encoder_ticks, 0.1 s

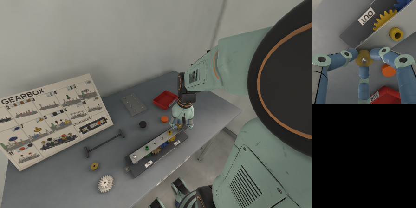R joints 29 -9 131 7 49 -51, 257 -144 83, 0 0 -100, 96 29 0, 23, tips 0 -20 146, 17 10 147, -17 10 146. Torso joints 165. Base. Camera 46 161 569, 58 -43 -69, -60 -80 0
2381,1944,3534,2130,2602,1472,23,0,-20,146,17,10,147,-17,10,146,165,0,0,2048

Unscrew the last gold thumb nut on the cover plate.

2378,1944,3534,2123,2601,1183,8,0,-7,140,0,-1,137,-1,1,138,165,0,0,2048
